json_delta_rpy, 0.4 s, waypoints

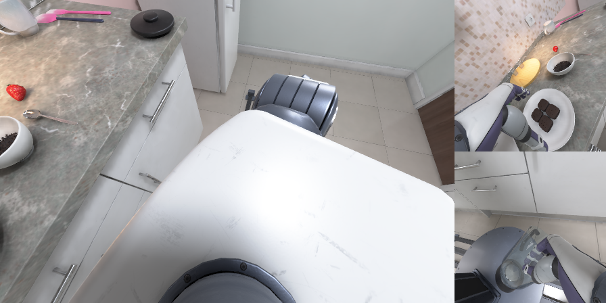R 111 -168 428, -50 54 -68, 86 27 -42, 0, tips 17 39 124, 20 54 125, 4 49 123, -12 49 122, -27 63 109. L 411 252 1042, 10 -2 -99, -98 20 -10, 96, tips 15 12 123, 21 -106 124, 4 -106 125, -13 -107 122, -28 -104 102. Base. Head -60 66. Camera 80 -52 1224, 20 -35 -91, -87 -50 0

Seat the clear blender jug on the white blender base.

{"right": {"position": {"x": 6.4, "y": 10.2, "z": 13.4}, "rotation": {"roll": -4.7, "pitch": -9.4, "yaw": 13.8}, "thumb": {"thumb_x": 0.0, "thumb_y": 34.1, "thumb_z": -19.0}, "index": {"index_x": -0.7, "index_y": -21.9, "index_z": -10.7}, "middle": {"middle_x": 0.4, "middle_y": -3.5, "middle_z": -2.1}, "ring": {"ring_x": 0.6, "ring_y": -5.9, "ring_z": -3.1}, "little": {"little_x": 0.3, "little_y": -0.1, "little_z": 0.0}}, "left": {"position": {"x": -0.4, "y": 0.2, "z": 0.0}}, "base": {"forward": 0.0, "left": -0.1, "turn_left": 0.0}}
